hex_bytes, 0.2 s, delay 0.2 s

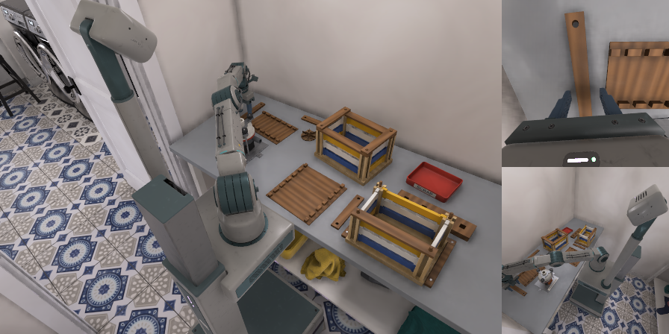R -148 940 1376, 0 100 0, 72 0 -69, 54. Base. Camera 975, -9 69 72, 99 13 0

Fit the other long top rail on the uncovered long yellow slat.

8027FD835800800800827800800800
